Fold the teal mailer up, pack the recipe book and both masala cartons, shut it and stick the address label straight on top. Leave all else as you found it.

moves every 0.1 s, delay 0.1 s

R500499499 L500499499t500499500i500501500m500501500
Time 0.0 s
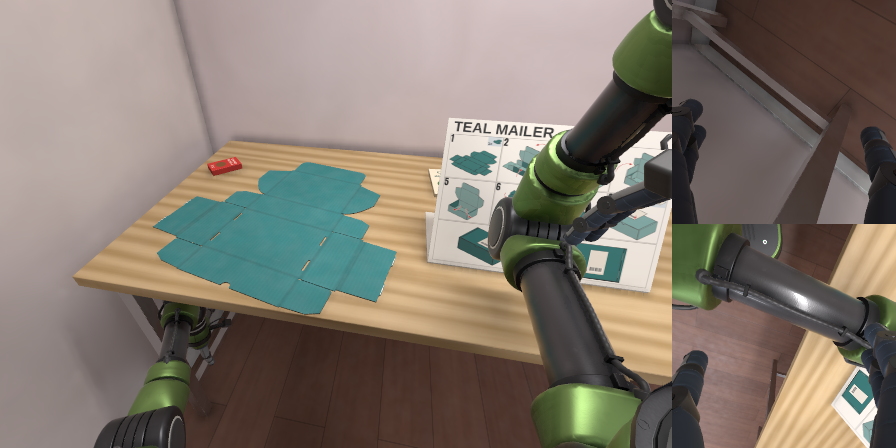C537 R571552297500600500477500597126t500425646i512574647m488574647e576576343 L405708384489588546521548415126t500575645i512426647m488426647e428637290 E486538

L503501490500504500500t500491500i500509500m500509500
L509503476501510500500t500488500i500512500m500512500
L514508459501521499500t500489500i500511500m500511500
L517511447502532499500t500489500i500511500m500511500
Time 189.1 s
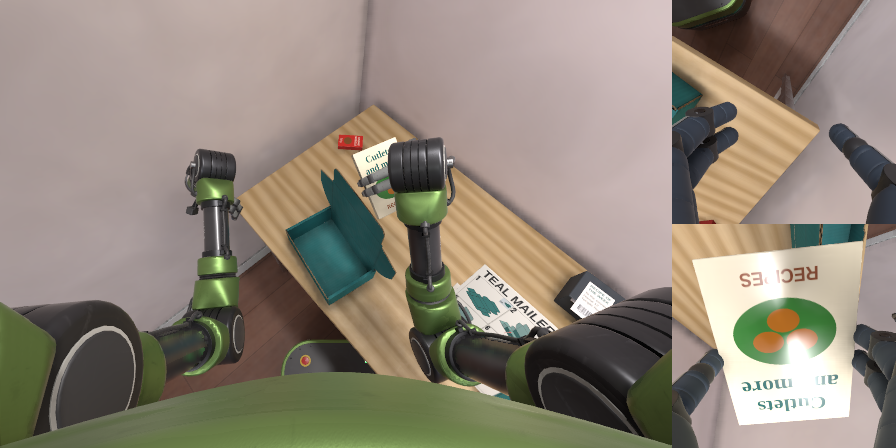C564 R526640347472588539413495450104t500441646i512563647m488563647e550653261 L419693357501600500406500535077t500547646i512453647m488454647e443652266 E500564

R432496482508495497500
R433507480506496497500
R437518479504496496500
R447534480500497496500
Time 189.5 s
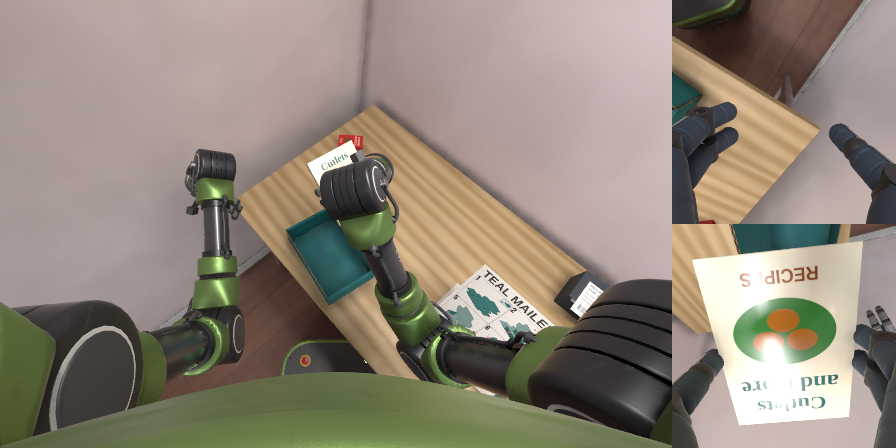C564 R504640341474585545416503446104t500441646i512563647m488563647e544653260 L419693357501600500406500535077t500547646i512453647m488454647e443652266 E500564

R459547482495498495500
R474559485491500495500
R485564488488501495500
R495568492486502495500
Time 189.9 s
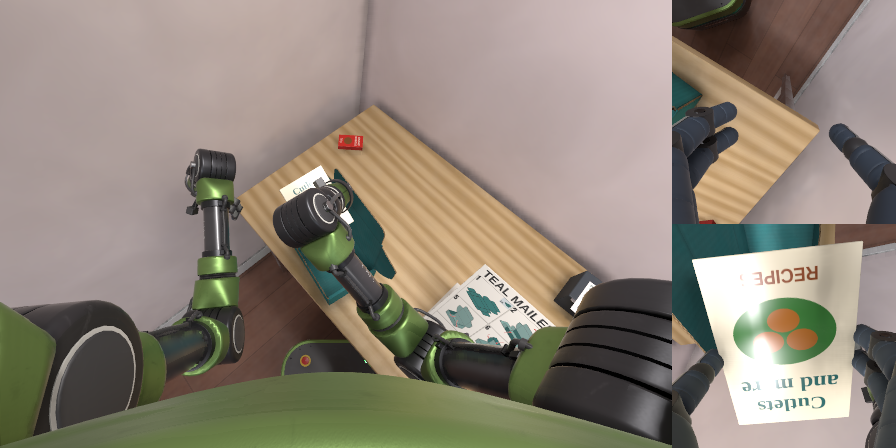C564 R490656336478589540417505444104t500441646i512563647m488563647e543653257 L419693357501600500406501535077t500547646i512453647m488454647e443652266 E500564

R501569494484502494500
R506569498483502493500
R509569500482502492500
R511568503481502490500
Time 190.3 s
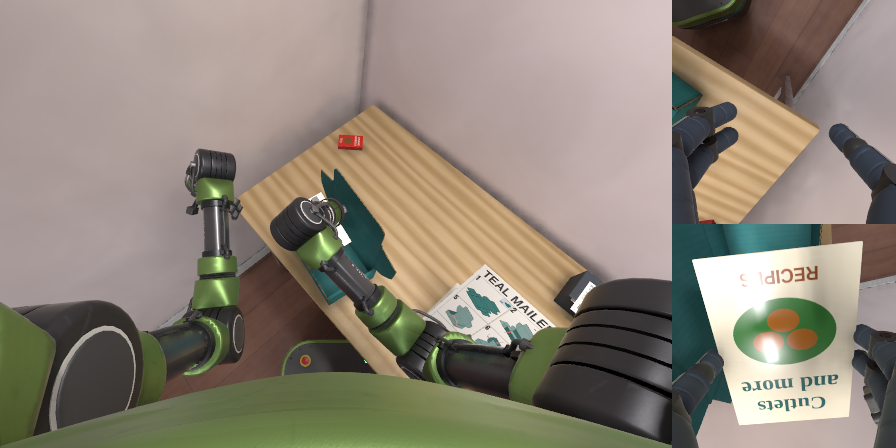C564 R490677334485595526416502445104t500441646i512563647m488563647e544653256 L419693357501600500406501535077t500547646i512453647m488454647e443652266 E500564

R513568505480502489500
R512568507482501490500
R511568507485501491500
R508569504
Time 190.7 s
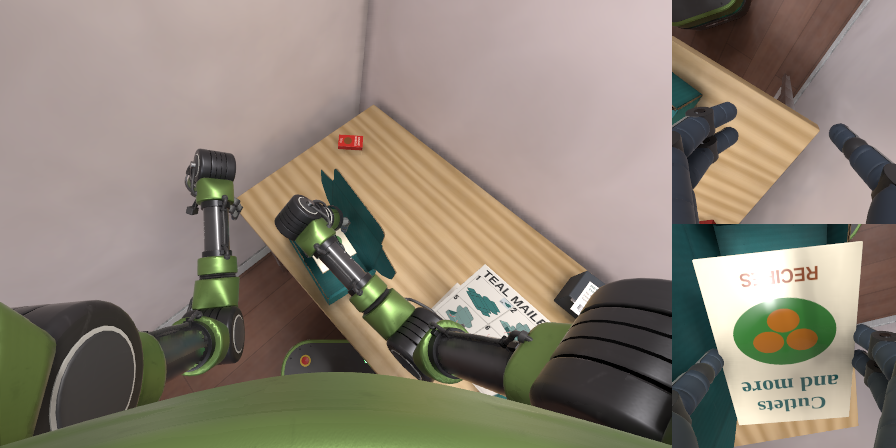C564 R494704336498600501415499447104t500441646i512563647m488563647e540652262 L419693357501600500406501535077t500547646i512453647m488454647e443652266 E500564

R505568501495500497500
R503563499
R502554498500500500500
R501541499
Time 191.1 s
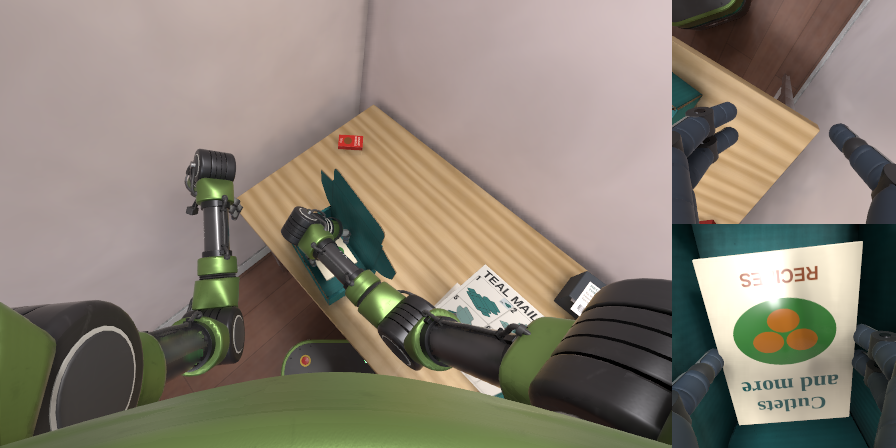C564 R496726337503600495415499447104t500441646i512563647m488563647e536650267 L419693357501600500406501535077t500547646i512453647m488454647e443652266 E500564

R501529499
R500516499
hold
hold
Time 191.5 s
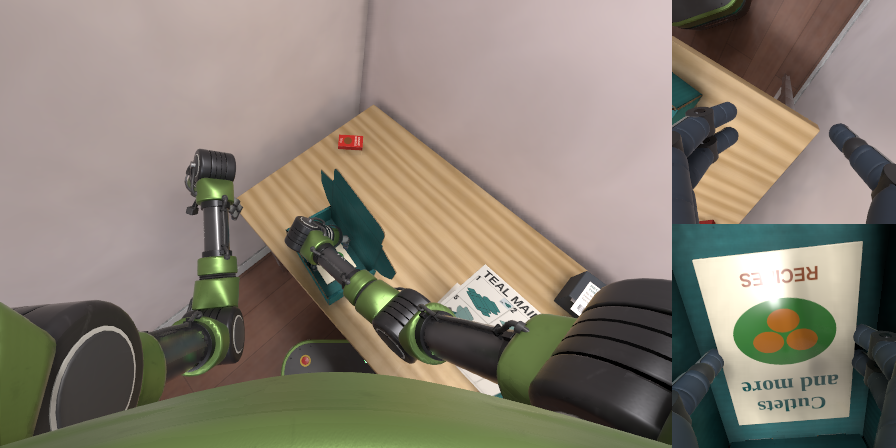C564 R496736337502600495415499447104t500441646i512563647m488563647e534649270 L419693357501600500406501535077t500547646i512453647m488454647e443652266 E500564

hold
R501499499
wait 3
R502499499
hold
hold
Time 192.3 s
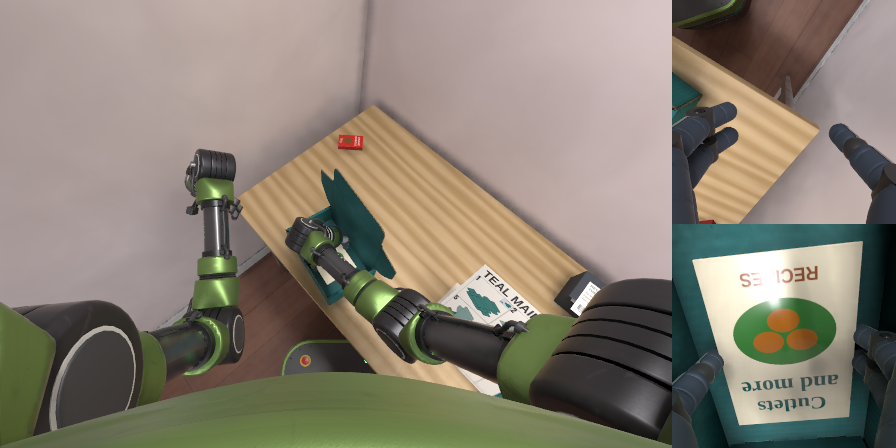C564 R496736336502600495415499447104t500441646i512563647m488563647e534649270 L419693357501600500406501535077t500547646i512453647m488454647e443652266 E500564

hold
Rt500512501i500488502m500489502
Rt500504501i500496501m500496501
Rt500499500i500501500m500501500
Rt500498500i500502500m500502500
Rt500497500i500504500m500504500
Rt500496500i500504500m500504500
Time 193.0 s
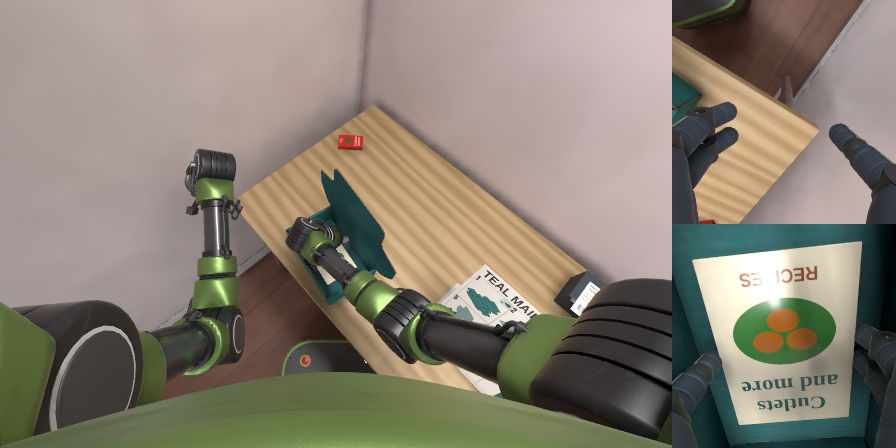C564 R496737336502600495415499447109t500439645i512565647m488565647e534649270 L419693357501600500406501535077t500547646i512453647m488454647e443652266 E500564

Rt500492500i500504500m500504500
Rt500494500i500501500m500501500
Rm500499500
R501500500i500499500
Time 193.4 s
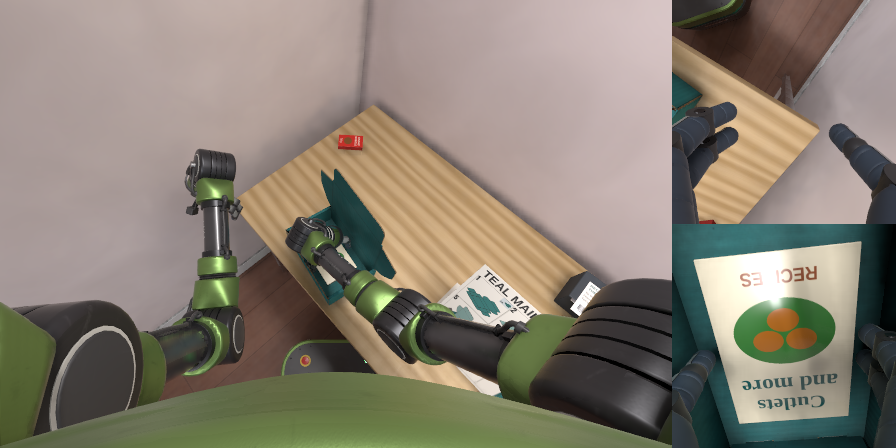C564 R496736337502600495415499447119t500431645i512568647m488567647e534649270 L419693357501600500406501535077t500547646i512453647m488454647e443652266 E500564

hold
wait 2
R501481499
R501461499
R501439498
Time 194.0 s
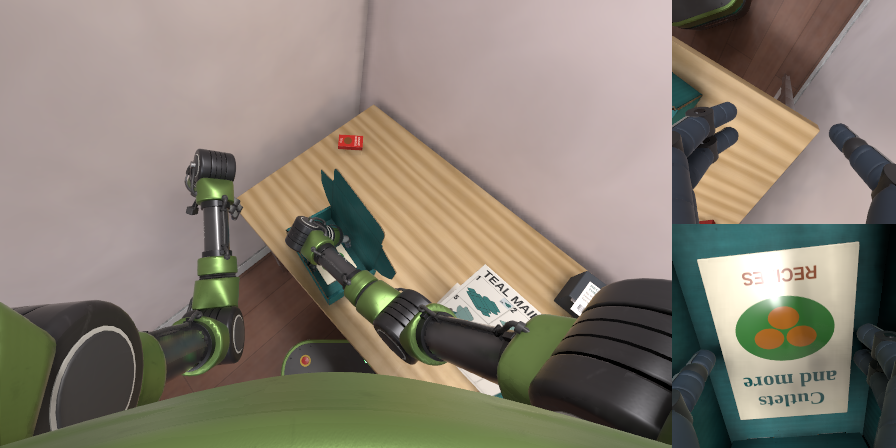C564 R496734337502600495415499447118t500432646i512568647m488567647e534649270 L419693357501600500406501535077t500547646i512453647m488454647e443652266 E500564

R502430493501501502500t500501500i500499500m500499500
R507434474503505506500t500501500
R514445454505510511500
R521461436507514515500
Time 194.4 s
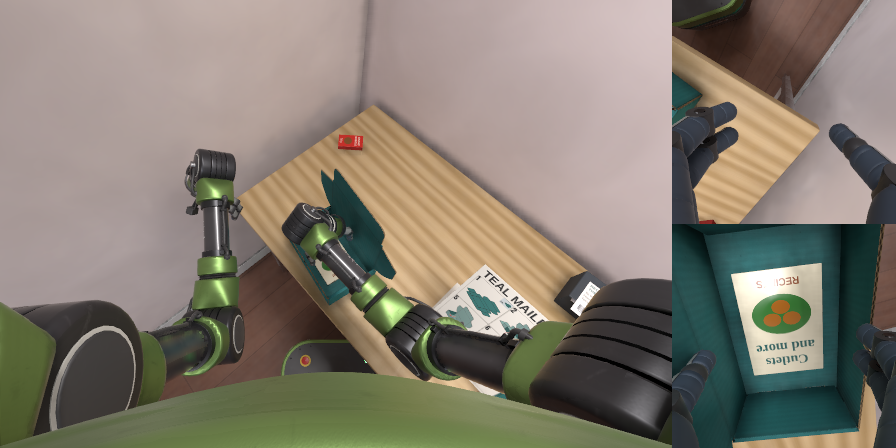C564 R497712333498600498413497450117t500433646i512567647m488566647e540651263 L419693357501600500406501535077t500547646i512453647m488454647e443652266 E500564

R527473426508515517500
R533482424508516518500
R538485426507515517500
R547482434504512516500
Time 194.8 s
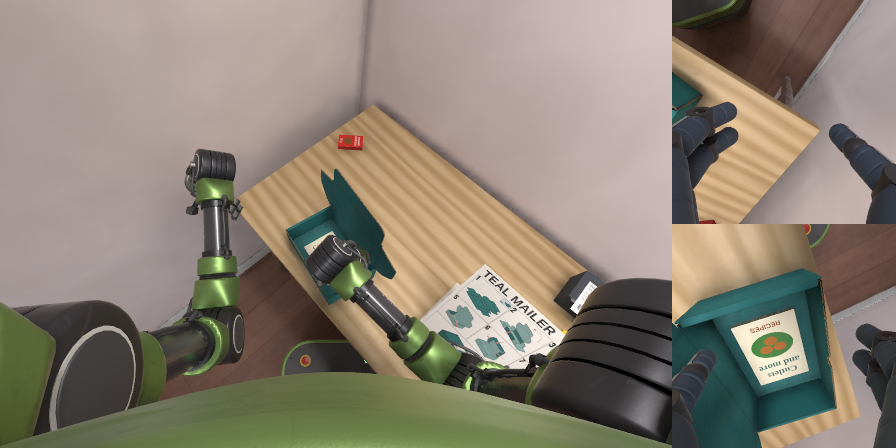C564 R505703310480597510408484465116t500433646i512567647m488566647e560654242 L419693357501600500406501535077t500547646i512453647m488454647e443652266 E500564

R555478446502509513500
R563472465498504508500
R567468484495501503500
R567467504493497499500
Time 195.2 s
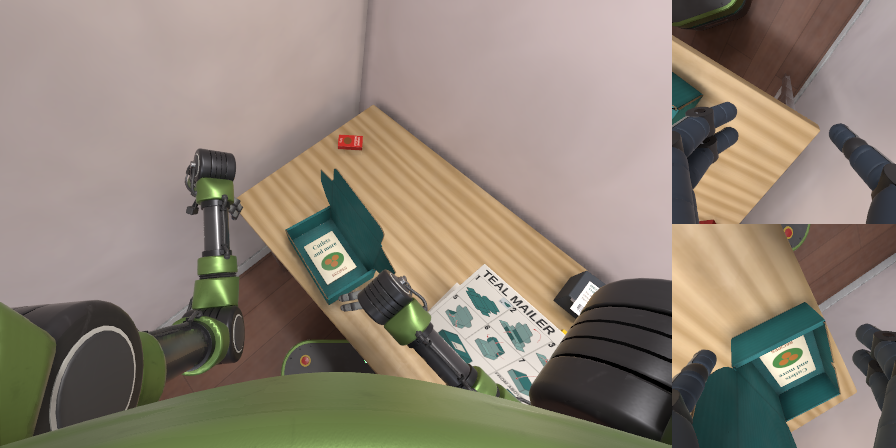C564 R523695294467594514408472473116t500433646i512567647m488566647e581647219 L418693358501600500406501535077t500547646i512453647m488454647e443652267 E500564

R566468517493496496500
R566471528493496493500
R567475536494497492500
R569480541496499492500
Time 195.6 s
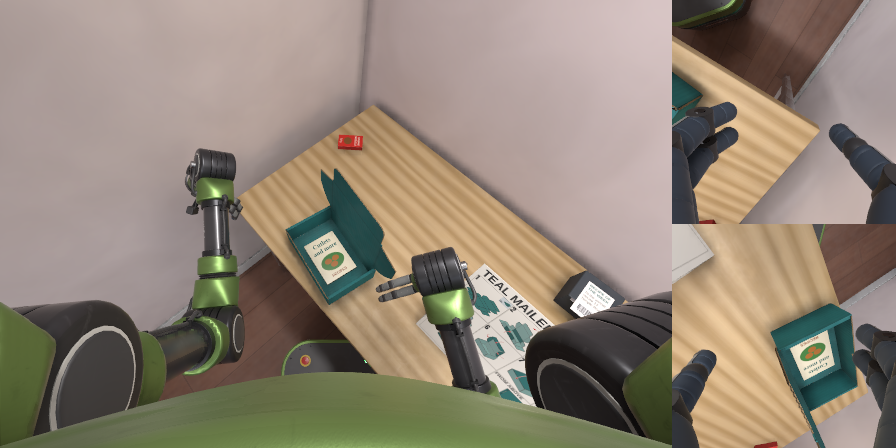C564 R545685299470595505408473472116t500433646i512567647m488566647e566646208 L419693358501600500406501535077t500547646i512453647m488454647e443652267 E500564

R570486543497502492500
R571492542498505492500
R572496540499508491500
R574502534499512491500
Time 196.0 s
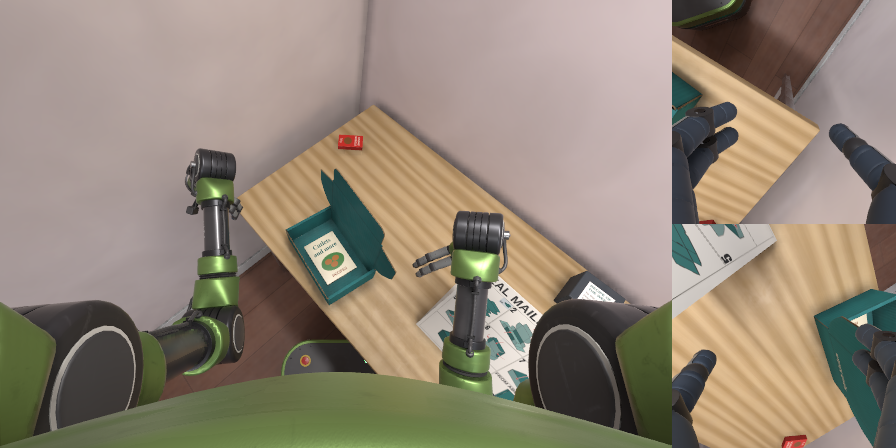C564 R568681313478597502406479475116t500433646i512567647m488566647e553652225 L419693357501600500406500535077t500547646i512453647m488454647e443652266 E500564

R577506527498516491500
R578510514496519491500
R580513503494522491500
R579516490491524492500
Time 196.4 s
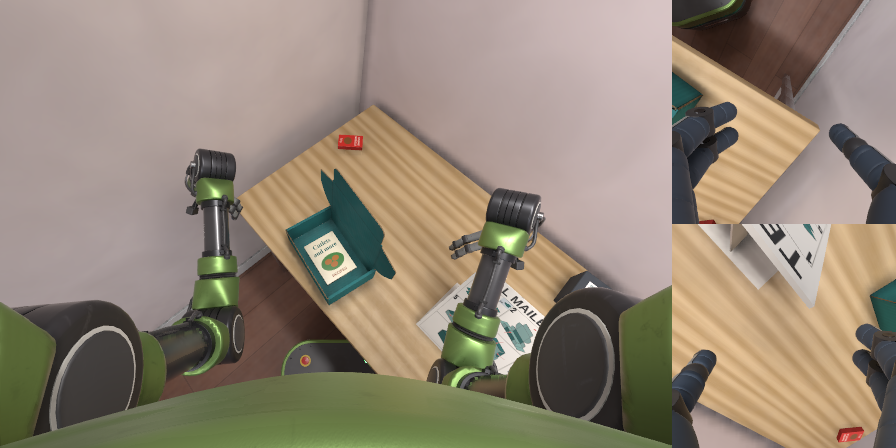C564 R594683321487599502401487493116t500433646i512567647m488566647e553654241 L419693357501600500406501535077t500547646i512453647m488454647e443652266 E500564

R577517481490525492500
R574518472489524493500
R572519466489524494500
R569520460489523496500
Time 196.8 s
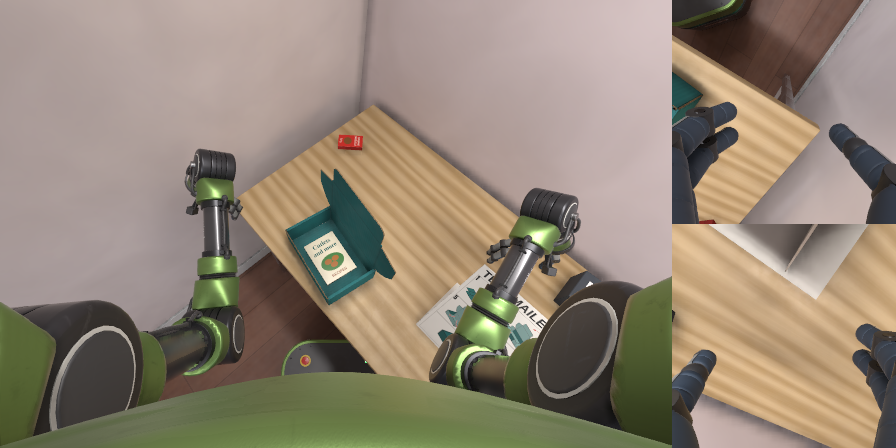C564 R616688315493600495402494518116t500433646i512567647m488566647e558654251 L419693357501600500406500535077t500547646i512453647m488454647e443652266 E500564

R566521456490522497500
R563521452491521499500
R561521449492520500500
R559521445493519501500
